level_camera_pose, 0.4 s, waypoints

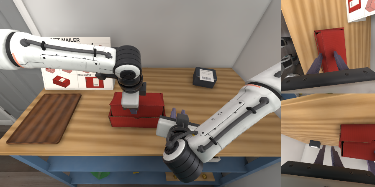R 150 398 304, 25 49 83, -96 0 29, 24. L -25 391 338, 2 94 33, 4 -33 94, 50. Base. Head 0 44. Camera 1371, 0 69 72, 100 0 0
R537600326525549583404500529024 L494598334502594533504467594050 B500500500 E500500

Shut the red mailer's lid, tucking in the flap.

R547601334529545584405519523030 L494602333500600507503493600053 E500497
